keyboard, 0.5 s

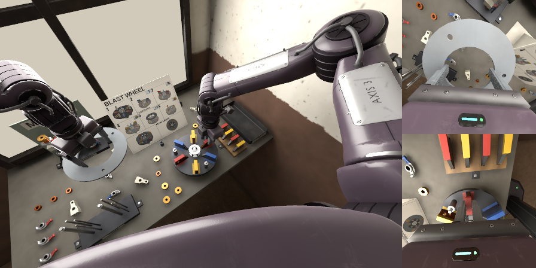R 35 596 373, 0 100 0, 58 0 -82, 13. L -355 489 260, 0 100 0, 41 0 91, 96. Base. Camera 1479, 0 83 56, 100 0 0

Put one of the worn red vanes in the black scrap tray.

R> d24 r82 w23 e2 x13 L> s1 z14
